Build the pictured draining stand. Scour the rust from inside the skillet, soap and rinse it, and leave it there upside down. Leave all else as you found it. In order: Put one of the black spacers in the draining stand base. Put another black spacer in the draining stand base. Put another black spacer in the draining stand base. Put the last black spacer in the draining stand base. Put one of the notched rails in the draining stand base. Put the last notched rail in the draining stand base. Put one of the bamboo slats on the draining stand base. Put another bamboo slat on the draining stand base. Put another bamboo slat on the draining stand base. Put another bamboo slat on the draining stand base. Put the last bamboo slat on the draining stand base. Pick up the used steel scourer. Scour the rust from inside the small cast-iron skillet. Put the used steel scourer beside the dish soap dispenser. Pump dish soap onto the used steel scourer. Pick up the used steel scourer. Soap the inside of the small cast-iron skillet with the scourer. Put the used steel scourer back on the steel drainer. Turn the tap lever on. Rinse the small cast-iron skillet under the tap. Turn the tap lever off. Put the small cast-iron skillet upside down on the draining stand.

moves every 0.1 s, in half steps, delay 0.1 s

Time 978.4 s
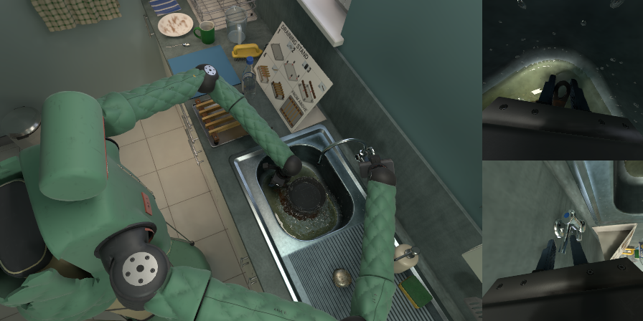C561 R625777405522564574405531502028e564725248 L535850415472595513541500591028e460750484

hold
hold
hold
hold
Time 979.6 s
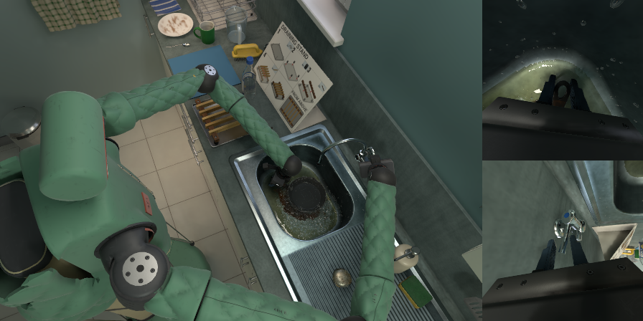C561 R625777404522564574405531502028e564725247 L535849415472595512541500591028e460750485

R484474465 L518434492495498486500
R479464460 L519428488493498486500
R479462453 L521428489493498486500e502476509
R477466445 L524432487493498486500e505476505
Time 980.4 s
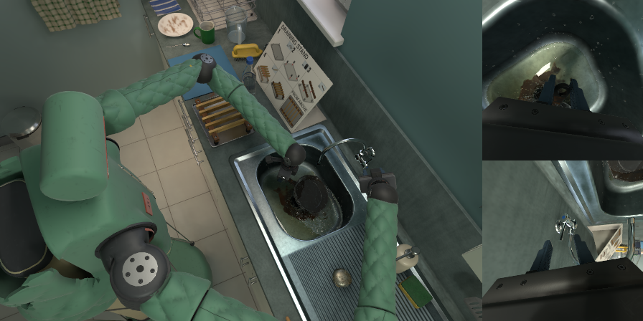C561 R617767381524564573405532503042e554719221 L544825408489599505535500594028e460740490

R461484408 L513446458498484493500e523496481
R464484413 L516448459498484493500e526492480
R467486426 L520450460496484491500
R473488442 L520452462498484491500
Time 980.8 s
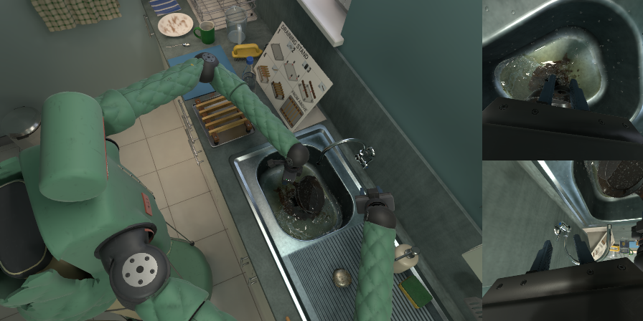C561 R610764362524564573405532503042e544716205 L548814399494600502524499597028e463737487

R483492469 L517458465498486493500
L514466470497488495500
L513472474499488498500
L513470474499486498500
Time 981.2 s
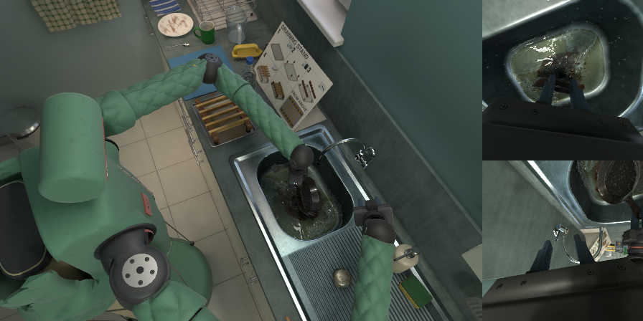C561 R608763356523564574405532502042e542715201 L551807392498600500513500599028e467736484

L515470473499486496500
L517468473499486496500
L516468475499484496500
L518466478499480498500
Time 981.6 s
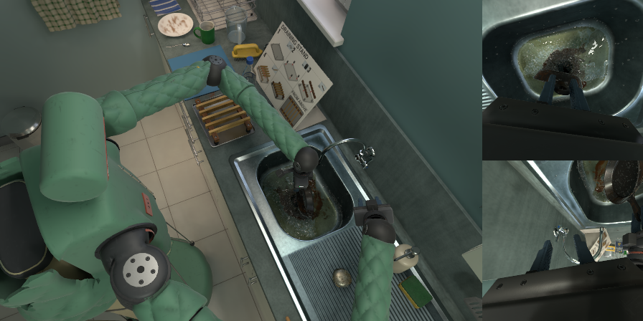C561 R608763356523564574405532502042e542715201 L556802387499600500503500600028e471736480

L517466482500478498500e525492475
L514466485500478498500e525490475
L502460492500486498500e516490485
L487452501e507484498
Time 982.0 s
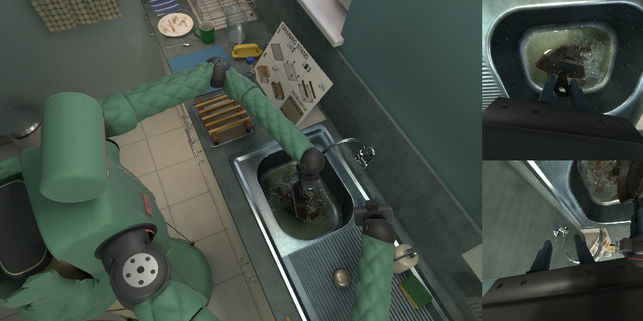C561 R608763356523564574405532502042e542715201 L559797383500600500487500599028e474733477

L480446505e500480506
R496494501 L476444504500500500500e501480504
L478446505500498500500e501480504
L478444505e501478504
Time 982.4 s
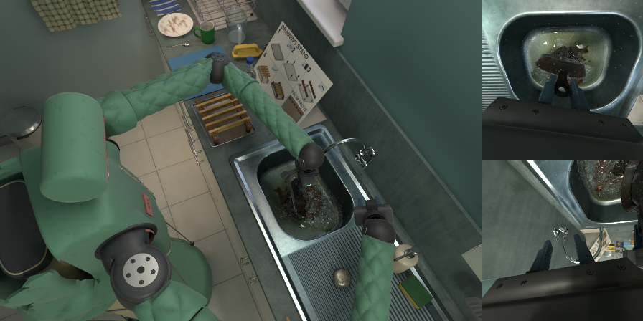C561 R608763356523564574405532502042e542715201 L555787384501600500486500599028e473728480

L480450505e499484506
L480452505e502486500
L487468503500498500500e502494499
L494482500e505498495
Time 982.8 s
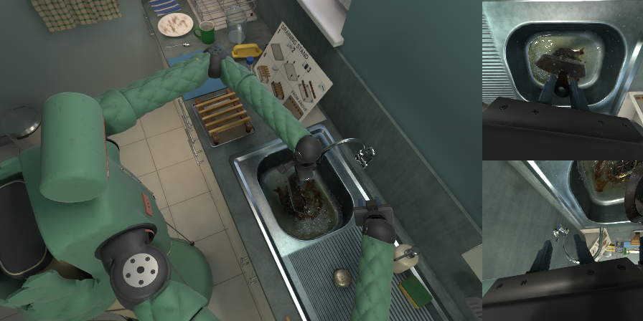C561 R608763356523564574405532502042e542715201 L552778385501600500485500599028e472725483

Le509504490
hold
hold
hold
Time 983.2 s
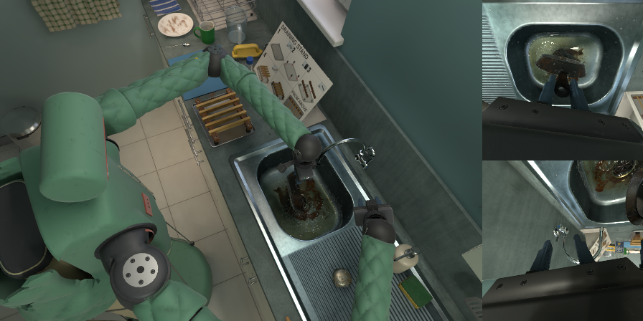C561 R608763356523564574405532502042e542715201 L552778384501600500485500599028e472725483

hold
hold
hold
hold
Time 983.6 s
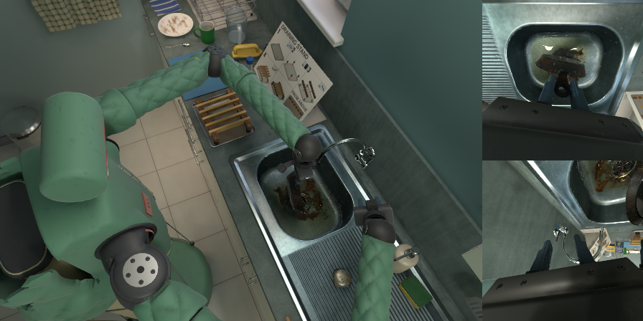C561 R608763356523564574405532502042e542715201 L552778384501600500485500599028e472725483

hold
hold
hold
hold
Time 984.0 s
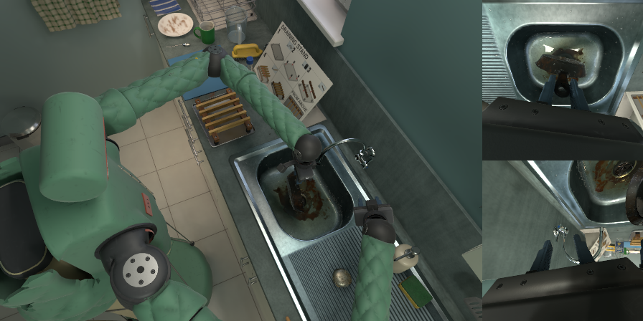C561 R608763356523564574405532502042e542715201 L552778384501600500485500599028e472725483

hold
hold
hold
hold
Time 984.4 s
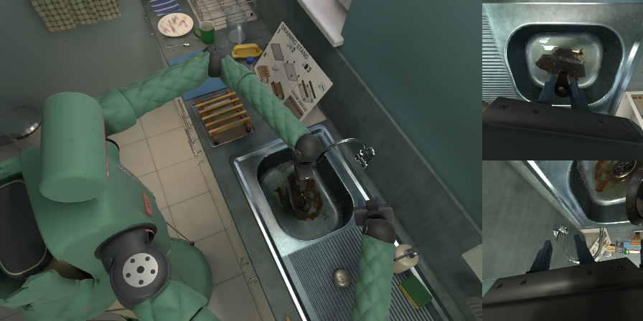C561 R608763356523564574405532502042e542715201 L552778384501600500485500599028e472725483

hold
hold
hold
hold
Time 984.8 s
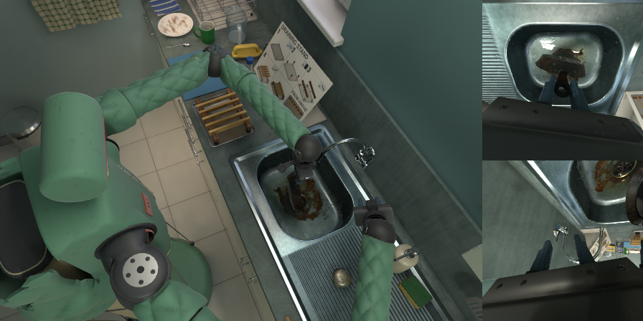C561 R608763356523564574405532502042e542715201 L552778384501600500485500599028e472725483

hold
E506501
E528502
E561503
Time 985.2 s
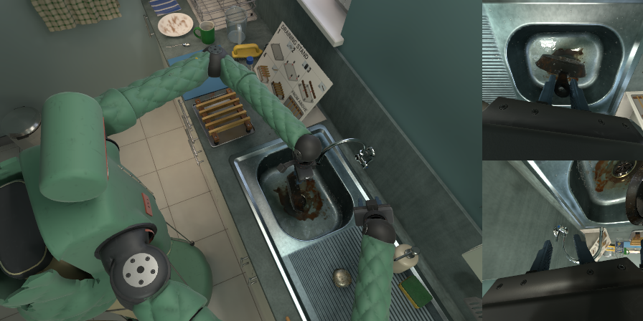C561 R608763356523564574405532502042e542715201 L552778384501600500485500599028e472725483

E594504
E615505
E619506
E605505
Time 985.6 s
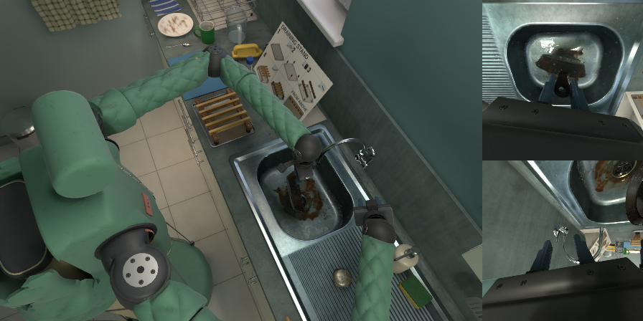C561 R608763356523564574405532502042e542715201 L552778384501600500485500599028e472725483

E574504
hold
hold
hold
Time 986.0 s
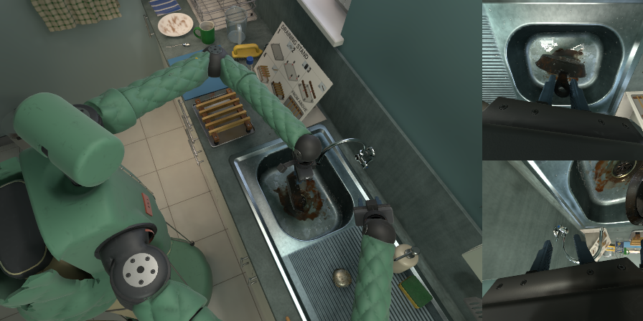C561 R608763356523564574405532502042e542715201 L552778384501600500485500599028e472725483

hold
hold
hold
L495488503
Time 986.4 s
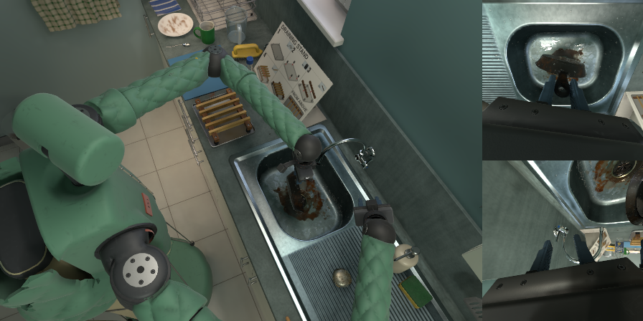C561 R608763356523564574405532502042e542715201 L552778384501600500485500599028e472725483

L485470513
L473450524
L465436530e483470522
L463432531e482466523
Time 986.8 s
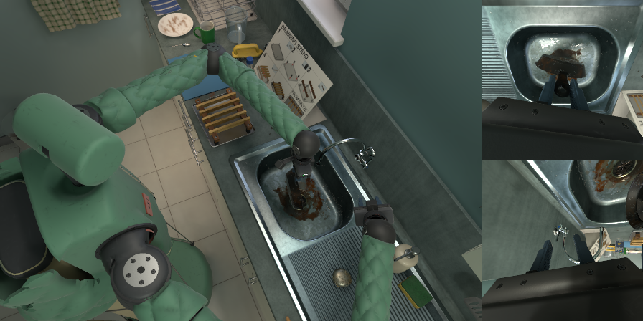C561 R608763356523564574405532502042e542715201 L549773388501600500485500599028e468721487

L464428533e477470526
L463432531e477474523
L464434533e476470524
L464430533
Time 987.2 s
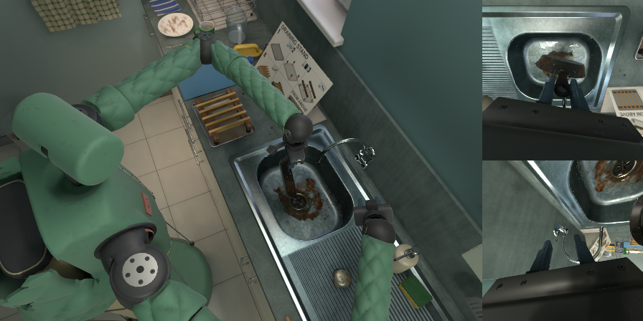C561 R608763356523564574405532502042e542715201 L541760394501600500485500599028e461714494

L463434534
L460434533
L458440537
L451448542
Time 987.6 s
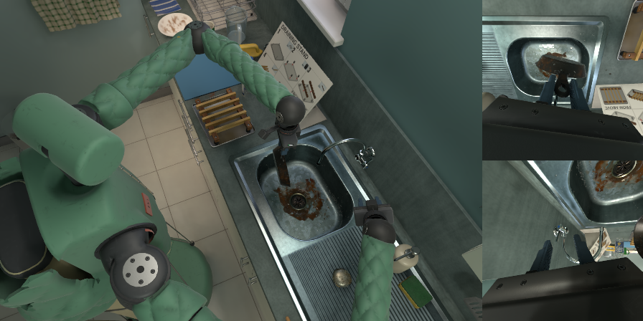C561 R608763356523564574405532502042e542715201 L534747401501600500485500599028e453708500

L444454552
L435458560e436484540
L428472565e425492543
L422482570e415496545
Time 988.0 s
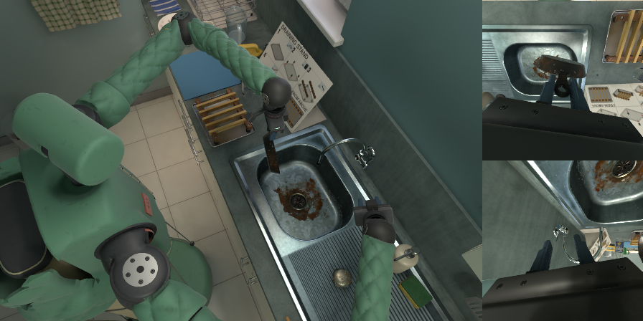C561 R608763356523564574405532502042e542715201 L522739412501600500485500599028e439705509

L419488572
L421490572
L423492571
L423494571
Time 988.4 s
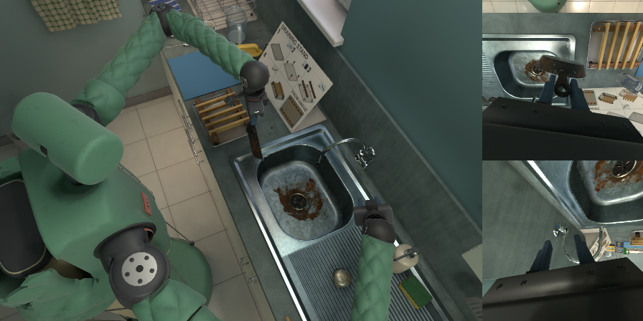C561 R608763356523564574405532502042e541715201 L506738427501600500485500599027e417706518

L422494570
L420492571
L421492572e391496518
Re510502515 L421492572e387496516
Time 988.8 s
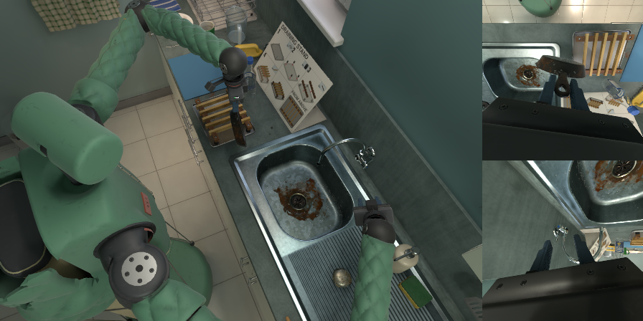C561 R608763356523564574405532502042e541716201 L490739442501600500485500599027e392706524

L422492570e388500508
L422492570e385498503
L422496570
L425498567
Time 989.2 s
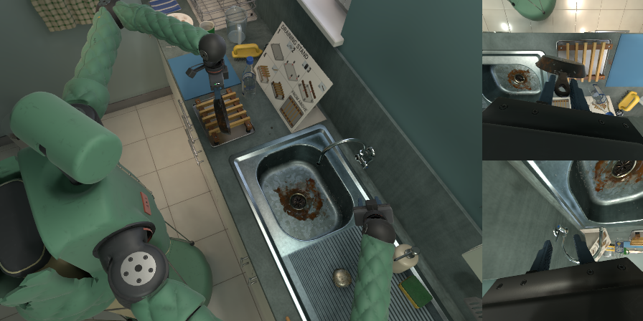C561 R608763356523564573405532502042e542715201 L473739457501600500485500599027e365705524

L435500558
L451500545
L459500536
L463500531
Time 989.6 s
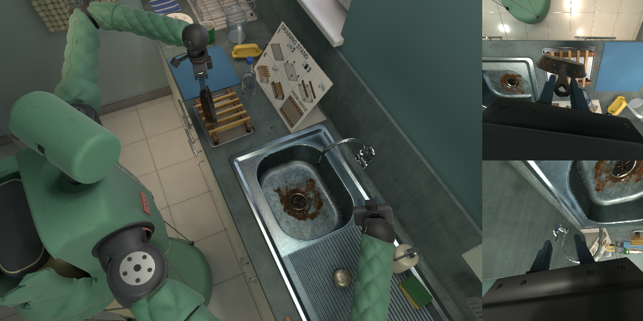C561 R607763356523564573405532502042e542715201 L461740469501600500485500599027e346706522

L465502530
L465504530
L465504530
L467504526
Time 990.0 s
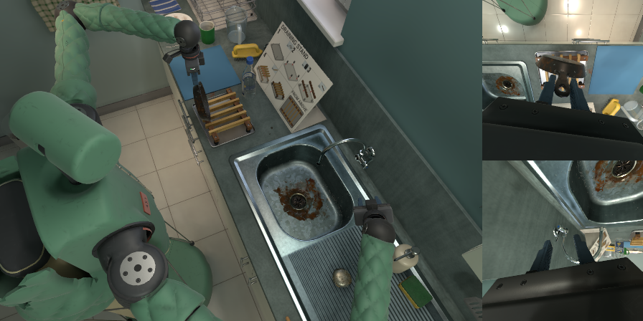C561 R608763356523564573405532502042e542715201 L454743476501600500485500599027e334705518

L479500515
hold
hold
hold
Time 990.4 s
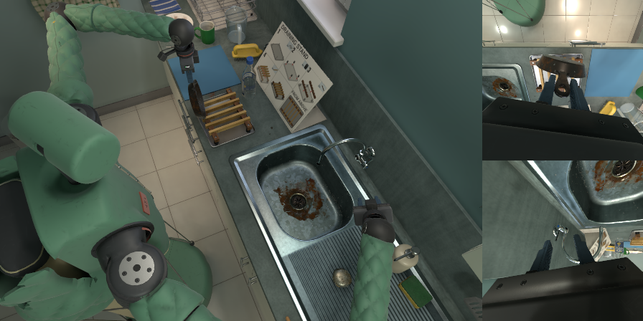C561 R607763356523564573405532502042e542715201 L450744479501600500485500599027e331705517

hold
hold
L498490497
L498490494
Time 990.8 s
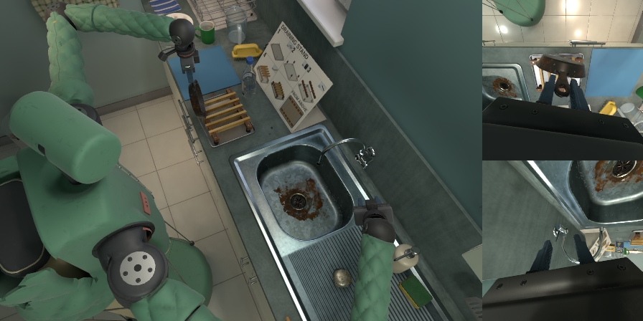C561 R608763356523564573405532502042e542715201 L450744479501600500485500599027e330705517

hold
hold
hold
L499494498
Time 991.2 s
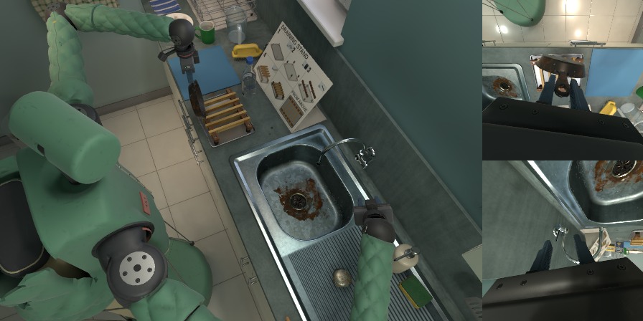C561 R608763356523564573405532502042e542715201 L450744478501600500485500599027e331705517

L499498498
L498502497
L496502498
L497502500
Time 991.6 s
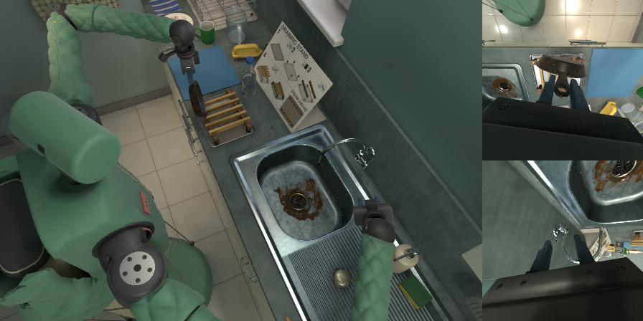C561 R608763356523564573405532502042e542715201 L450746478501600500485500599027e330705517

L499502498
L498504497
L498504497
L499504498
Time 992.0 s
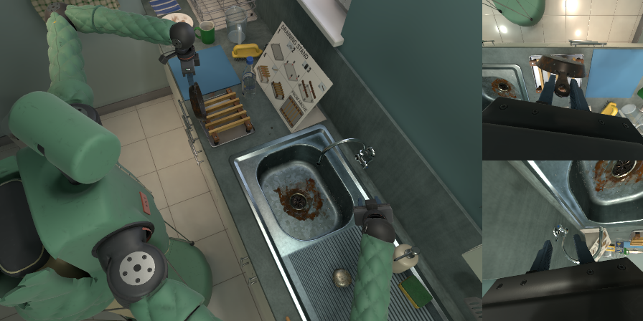C561 R608763356523564573405532502042e542715201 L450748478501600500485500599027e330706517

L499492498
hold
hold
hold
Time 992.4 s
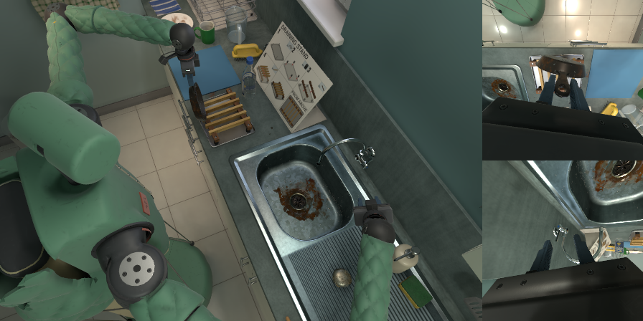C561 R608763356523564573405532502042e542715201 L450748478500600500485500599027e330706517

hold
hold
L520490501
L542488504
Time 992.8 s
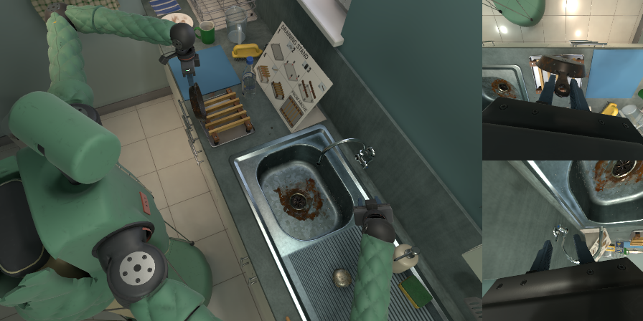C561 R607763356523564573405532502042e542715201 L451748478501600500485500599027e332706518

L556490507
L559492507
L558492506
L557498504
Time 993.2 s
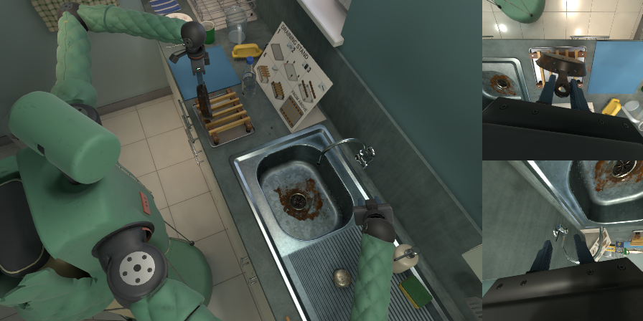C561 R608763356523564573405532502042e542715201 L463748480500600500485500599027e345708521

L555504505
L556510507
L557518509e567514509
L557524509e566512507
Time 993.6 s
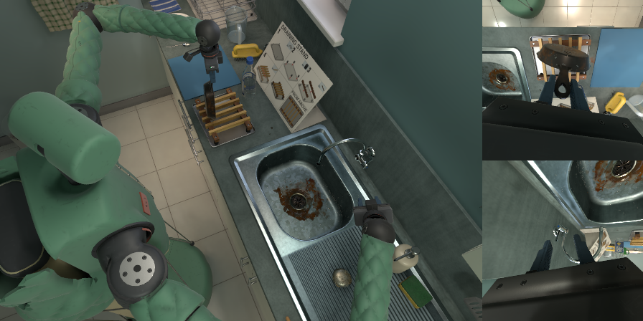C561 R607763356523564573405532502042e542715201 L475748482501600501485500599028e358710524

L563534510e572516505
L569546510e578524504
L570556509e577526502
L566562510
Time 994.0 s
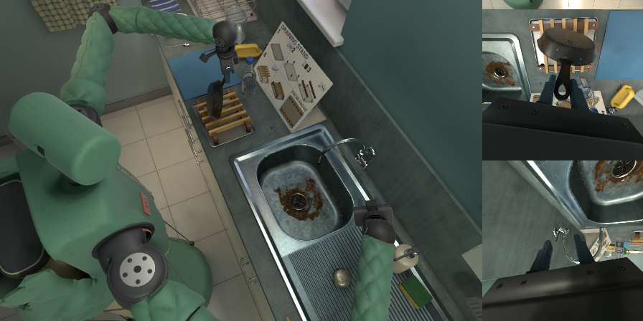C561 R608763356523564573405532502042e542715201 L490753484501600500485500599027e372713525

L561566511
L556566510
L552564508
L549566507
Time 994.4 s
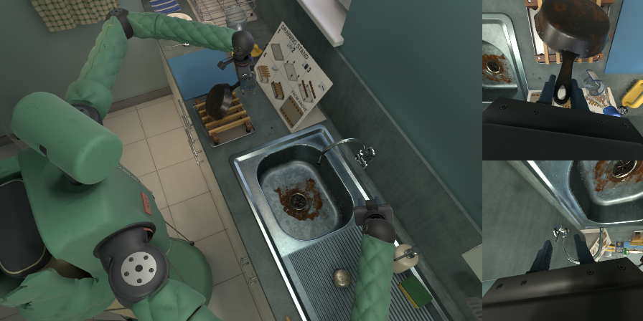C561 R608763356523564573405532502042e542715201 L504766487500600500485500599027e384719524

L545572505
L541574506e554532489
L533578506e546530489
L529580506e541534488
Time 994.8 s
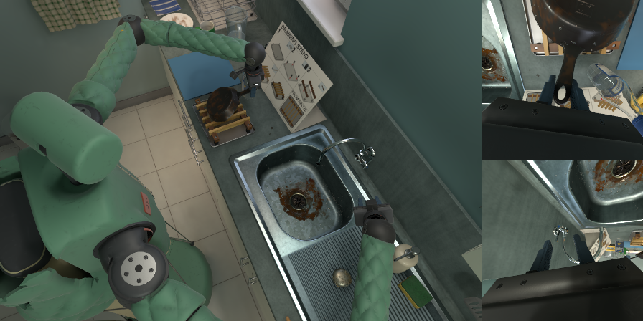C561 R608763356523564573405532502042e542715201 L515781488500600500485500599028e393725522

L521580505e535540487
L515580504e531538488
L508574501e526534489
L504560502e520528491
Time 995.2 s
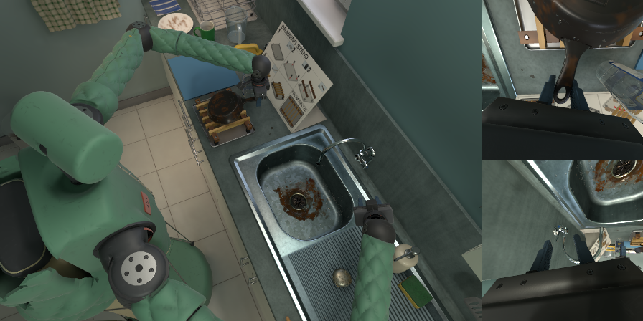C561 R608763356523564573405532502042e541715201 L520798489500600500485500599028e397732520

L498534501
hold
hold
hold
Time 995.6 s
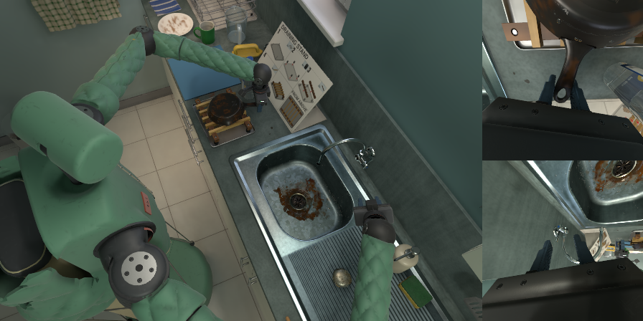C561 R608763356523564573405532502042e541715201 L521805489501600500485500599027e398733520

hold
hold
L496500501
L497504500
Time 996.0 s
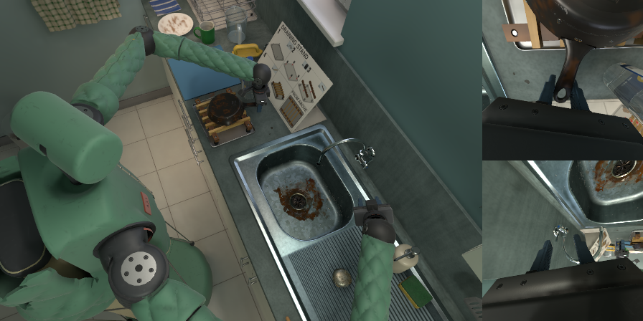C561 R608763356523564574405532502042e541715201 L520805489500600500485500599027e398733520

L497506500
L497506500
L497508500
L497508500
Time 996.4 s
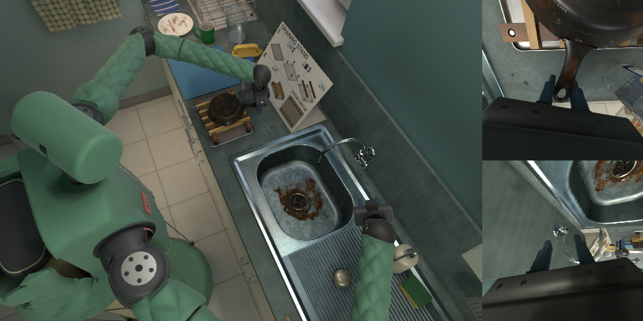C561 R608763356523564573405532502042e541715201 L520807489500600500485500599027e398734520

L497508500
L497506500
L497506500
L497508500
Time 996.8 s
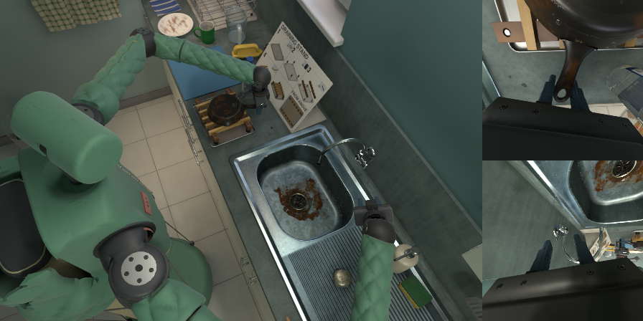C561 R608763356523564573405532502042e541715201 L520810489500600500485500599027e398735519

L497508500
L496508501
L497496500
hold
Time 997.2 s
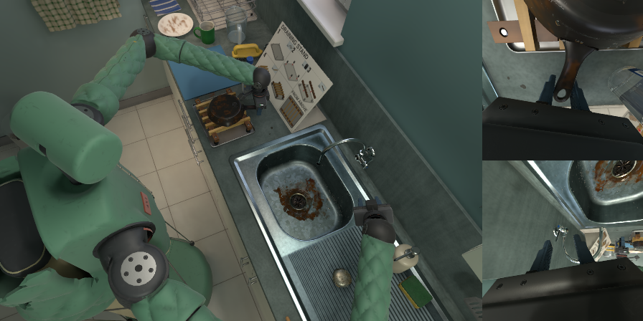C561 R608763356523564574405532502042e542715201 L520811489501600500485500599027e398736519

hold
hold
hold
hold
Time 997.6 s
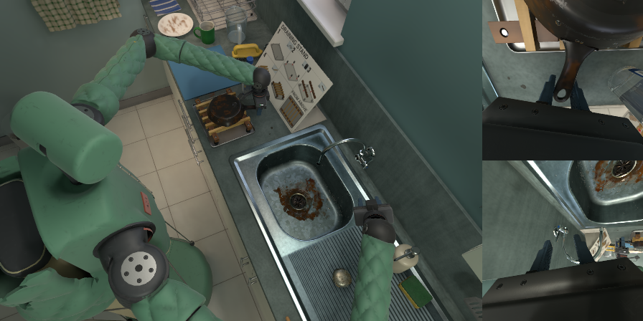C561 R608763356523564573405532502042e542715201 L520811489501600500485500599027e398736519

L497498502500500500525
hold
hold
hold
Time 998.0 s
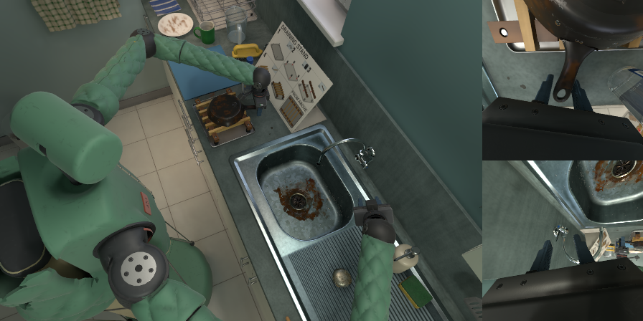C561 R608763356523564574405532502042e542715201 L520811489501600500485500599052e398736519

L497488500
L497466500
L497444500
L494430499
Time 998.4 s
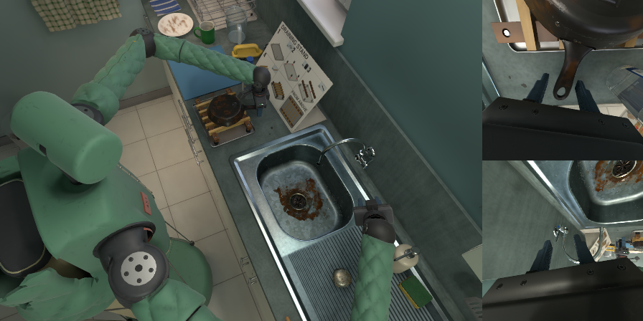C561 R608763356523564573405532502042e542715201 L520806489501600500485500599052e397734520

L489424498
L481420494e499472506
L473416490e495470506
L468410489e490466507
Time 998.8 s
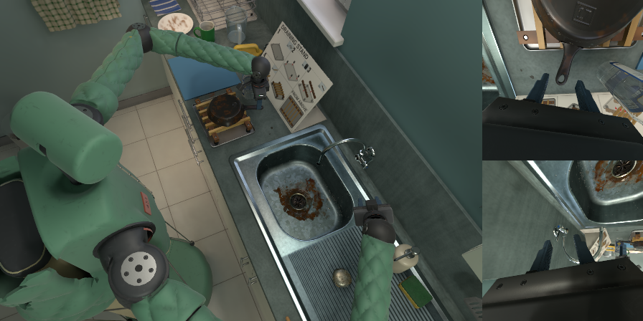C561 R608763356523564574405532502042e542715201 L518791488501600500485500599052e394727522

L465414488
L469430487
L477452492
L489478498
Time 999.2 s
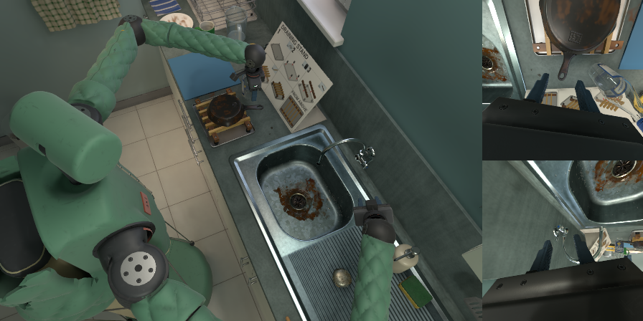C561 R608763356523564574405532502042e542715201 L512775485501600500485500599052e390722523

L497492500
hold
hold
hold
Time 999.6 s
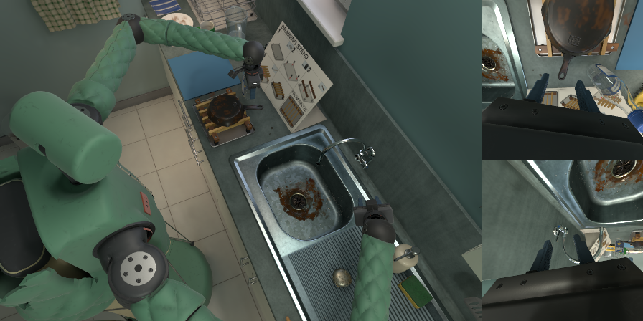C561 R608763356523564573405532502042e542715201 L511773485501600500485500599052e390722523

hold
L496498501
L497500502
hold
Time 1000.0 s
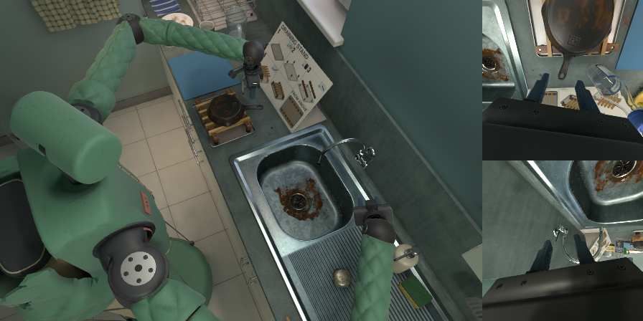C561 R608763356523564574405532502042e542715201 L511773485501600500485500599052e389722523

hold
hold
hold
hold
